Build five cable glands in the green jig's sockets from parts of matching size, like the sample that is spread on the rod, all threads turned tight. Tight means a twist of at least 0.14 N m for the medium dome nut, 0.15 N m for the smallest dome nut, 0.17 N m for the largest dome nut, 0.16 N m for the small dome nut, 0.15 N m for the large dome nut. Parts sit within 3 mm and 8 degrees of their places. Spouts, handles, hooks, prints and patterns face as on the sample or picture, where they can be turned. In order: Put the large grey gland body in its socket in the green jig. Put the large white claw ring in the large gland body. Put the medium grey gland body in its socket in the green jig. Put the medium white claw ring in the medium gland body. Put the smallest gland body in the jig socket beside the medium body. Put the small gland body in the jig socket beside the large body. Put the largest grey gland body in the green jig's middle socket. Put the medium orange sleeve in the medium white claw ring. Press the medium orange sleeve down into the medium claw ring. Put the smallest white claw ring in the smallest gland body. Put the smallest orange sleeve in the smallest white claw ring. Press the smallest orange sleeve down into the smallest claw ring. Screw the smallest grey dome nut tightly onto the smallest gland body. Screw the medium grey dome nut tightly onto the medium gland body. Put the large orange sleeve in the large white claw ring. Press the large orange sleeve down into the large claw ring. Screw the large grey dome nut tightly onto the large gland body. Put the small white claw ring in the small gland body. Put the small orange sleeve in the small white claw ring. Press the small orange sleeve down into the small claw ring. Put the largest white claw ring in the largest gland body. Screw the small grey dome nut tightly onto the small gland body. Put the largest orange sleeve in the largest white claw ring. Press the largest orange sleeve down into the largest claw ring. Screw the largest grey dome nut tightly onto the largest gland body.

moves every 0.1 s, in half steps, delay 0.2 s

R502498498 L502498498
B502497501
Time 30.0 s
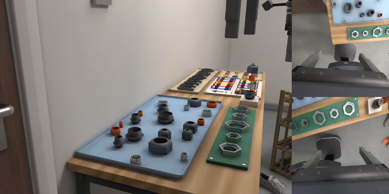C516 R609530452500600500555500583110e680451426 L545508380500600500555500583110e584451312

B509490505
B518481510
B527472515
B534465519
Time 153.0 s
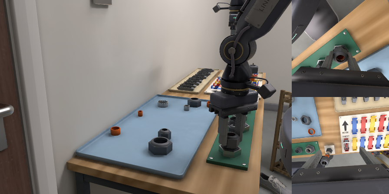C516 R593530541500600500540500592110e651451492 L553576407501600501409501458038e585449384

hold
L502500498500500500490
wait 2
L502500498500546500500
L502500498500590502500
L500500498500606502500
L500500498500606500500
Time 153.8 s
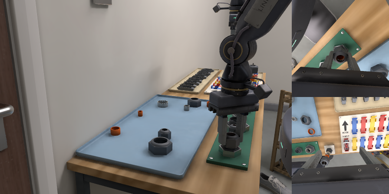C516 R593530541500600500540500592110e651451492 L553576407500600501401500490038e583449381

L500500498500608500500
L502500498500608500500
L502500498500606502500
L502500498500606500500
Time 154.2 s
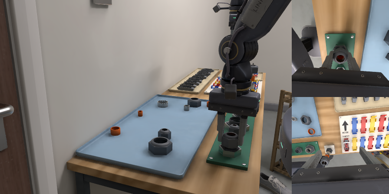C516 R593530541500600500540500592110e651451492 L553576407501600500424500565038e578450376

L502500498500608500500
L502500498500606500500
L502500498500608500500
L500500498500606500500
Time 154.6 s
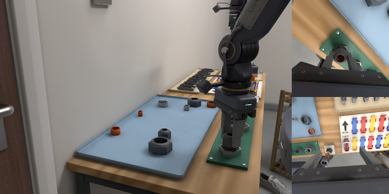C516 R593530541500600500540500592110e651451492 L553576407500600500494500600038e574451371

L500500498502606502500
L500500498502606502500
L500500498500608502500
L500500498500604502500
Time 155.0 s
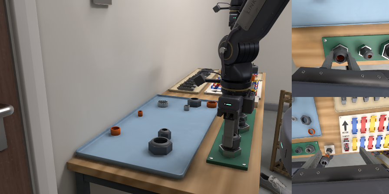C516 R593530541500600500540500592110e652451491 L553576407501600501568499573038e571452367

L500500498500606502500
L500500498500606502500
L500500498500606502500
L500500498500606502500
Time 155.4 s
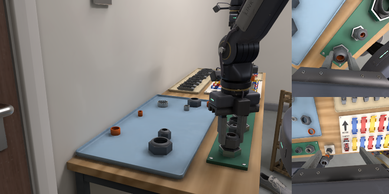C516 R593530541500600500540500592110e651451492 L553576407501600500600499502038e568454364

L500500498500608502500
L500500498500606502500
L500500498502606502500
L500500498502606500500
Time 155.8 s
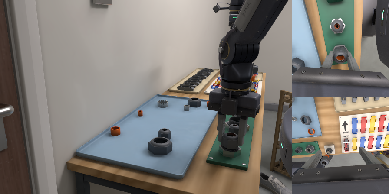C516 R593530541500600500540500592110e651451492 L553576407500600500564500423038e565455361

L500500498500608502500
L500502498500602502514
L500502498500562502500
hold
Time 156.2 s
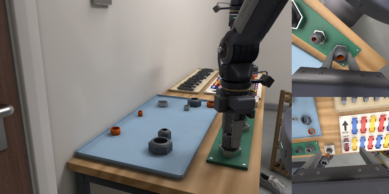C516 R593530541500600500540500592110e651451492 L553576407501600500500500400038e563457358

hold
hold
hold
L504498499500500500500
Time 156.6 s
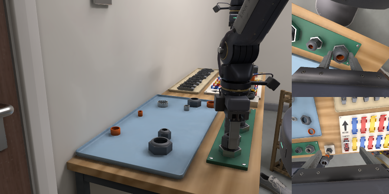C516 R593530540500600500540500592110e651451492 L553577407500600500491500400052e562458357

hold
hold
hold
L500498498500454500500
L500498498500410500500
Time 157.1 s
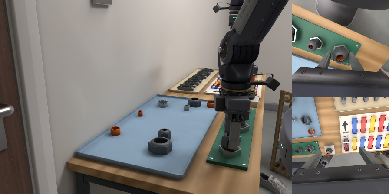C516 R593530540500600500540500592110e652451491 L553576407500600500491500400052e562458357

L502500500500396500500
L502500500500394498500
L502498498500392498500
L502498498500392500500
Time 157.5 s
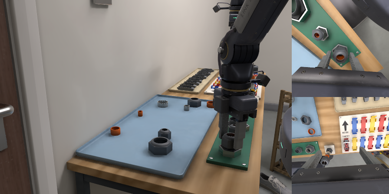C516 R593530540500600500540500592110e652451491 L553576407500600500550500414052e565456360

L502500498500392500500
L500500500500392500500
L502498500500392500500
L502498500500396498500
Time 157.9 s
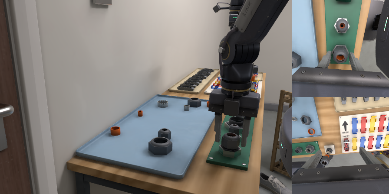C516 R593530540500600500540500592110e652451491 L553576407500600501597500477052e568454363

L502500498500394498500
L500500498500392500500
L502498498500392500500
L502498498500392498500
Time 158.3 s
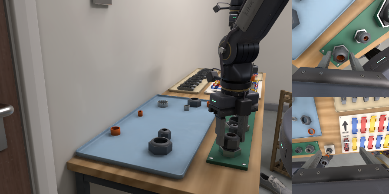C516 R593530540500600500540500592110e652451491 L553576407500600501579499561052e570453366

L502500500500394498500
L502500500500394500500
L502498498500394500500
L502498498500394500500
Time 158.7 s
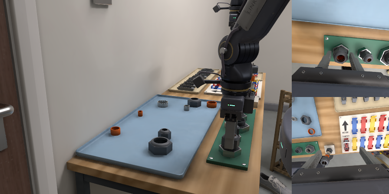C516 R593530541500600500540500592110e651451492 L553576407500600501510499599052e573451370

L500500498500396498500
L500500498500394498500
L502498498500394500500
L502498500498394500500
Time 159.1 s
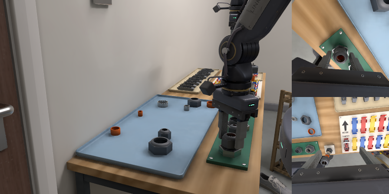C516 R593530541500600500540500592110e651451491 L553576407501600501435500576052e577450374

L502498500500396500500
L502500498500394500500
L502500498500394500500
L502498498500400500479
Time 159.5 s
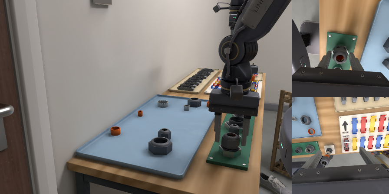C516 R593530541500600500540500592110e651451492 L553576407500600501401500516052e581449380

L502498498500436500500
L502500498500476500500
hold
hold
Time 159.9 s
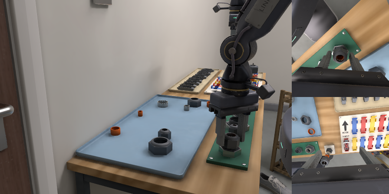C516 R593530541500600500540500592110e651451491 L553576407500600501409500459052e585449385

hold
hold
hold
L500498498500500500490
hold
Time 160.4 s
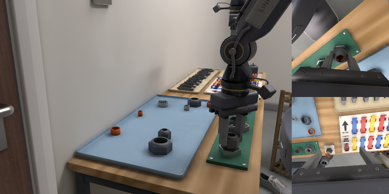C516 R593530541500600500540500592110e651451492 L553576407500600500409500458038e585449385

hold
L500500500500544502500
L500500500500590502500
L500500498502606500500
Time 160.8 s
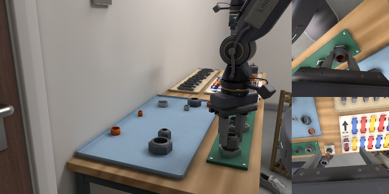C516 R593530541500600500540500592110e651451492 L553576407500600500404500470038e584449384

L502500498502606500500
L502500498500606502500
L502500498500608502500
L502500498500606500500
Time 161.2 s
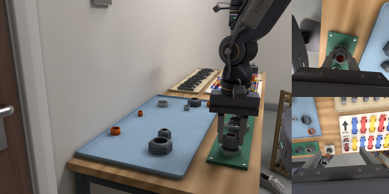C516 R593530541500600500540500592110e651451492 L553576407500600500412500548038e579450378

L502500498500606500500
L502500498500606500500
L502500498500606500500
L502500498500606500500
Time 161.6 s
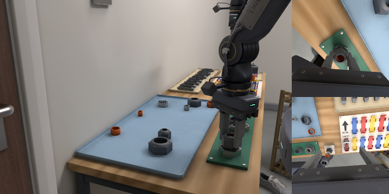C516 R593530541500600500540500592110e651451492 L553576407500600501474499597038e575451372

L502500498500606500500
L502500498500608500500
L502500498500608502500
L502500498500608502500
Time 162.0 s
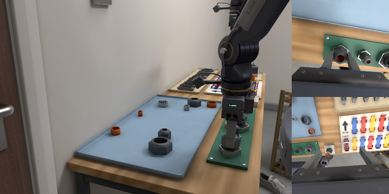C516 R593530541500600500540500592110e652451491 L553576407501600501560499580038e571452368

L501500496500606500500
L501500496500606500500
L499500496500608502500
L499500496500608502500
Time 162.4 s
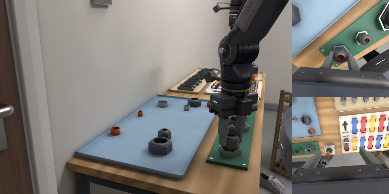C516 R593530541500600500540500592110e652451491 L553576407501600501599499513038e569454364

L499500496500606502500
L500500498500608502500
L500500498500606502500
L500500498500606502500
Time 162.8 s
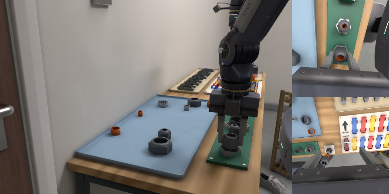C516 R593530541500600500540500592110e651451492 L553576407501600501578500437038e566455361

L500500498500608502500
L500500498500608502500
L500500498500598502514
L500500498500562502500
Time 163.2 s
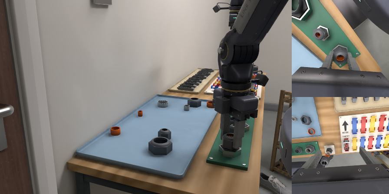C516 R593530541500600500540500592110e651451492 L553577407501600500510500400038e563457358

hold
L500500498500502500500
hold
hold
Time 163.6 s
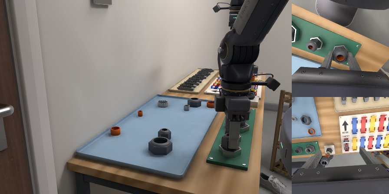C516 R593530540500600500540500592110e651451492 L553577407500600500490500400052e562458357

hold
hold
L502500500500456500500
L502500500500412500500
L500498500500394500500
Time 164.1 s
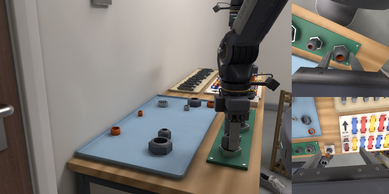C516 R593530540500600500540500592110e652451491 L553577407501600500513500401052e562457358

L500498498500394500500
L502498498500394500500
L502500498500392500500
L502500500500394500500
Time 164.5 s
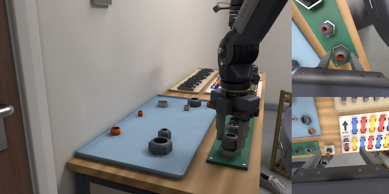C516 R593530540500600500540500592110e652451491 L553577407500600500574500433052e565455361

L502498500500394498500
L502498498500396498500
L500500498500392500500
L502500500500394500500
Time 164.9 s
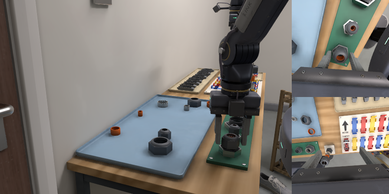C516 R593530540500600500540500592110e652451491 L553577407501600501599499517052e568454364

L502498498500396498500
L502498498500392498500
L500498500500394500500
L502500500500392500500
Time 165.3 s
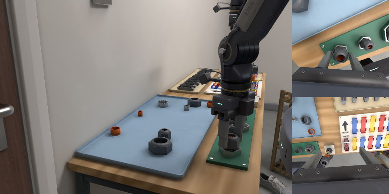C516 R593530540500600500540500592110e652451491 L553577407501600501565499576052e571452367

L502500498500394500500
L502500498500392498500
L502498498500394498500
L500498498500392500500
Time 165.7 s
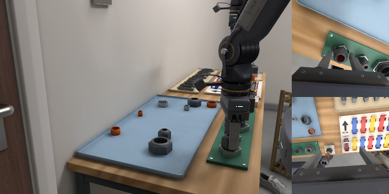C516 R593530541500600500540500592110e652451491 L553577407501600501490499600052e574451371

L502498500498394500500
L502500500500396498500
L500500498500394500500
L500498498500392500500
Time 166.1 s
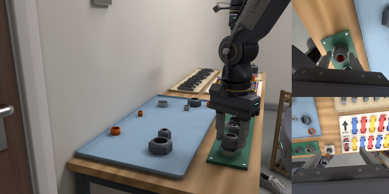C516 R593530541500600500540500592110e652451491 L553577407501600500422500562052e578450376

L502498498500394500500
L502500498500396500500
L502500498500400500479e518500525
L502498500500436500500
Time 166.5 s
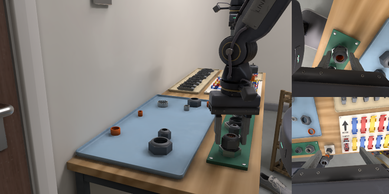C516 R593530541500600500540500592110e652451491 L553576407500600501403501477052e583449383

L502498498500476500500
hold
hold
hold
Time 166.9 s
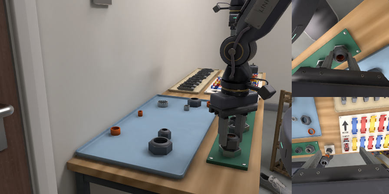C516 R593530541500600500540500592110e651451491 L553576407500600501409501458038e584449384

hold
L502500498500544500490
L502500498500586500500
L500500498500602500500
L500502498500602502500
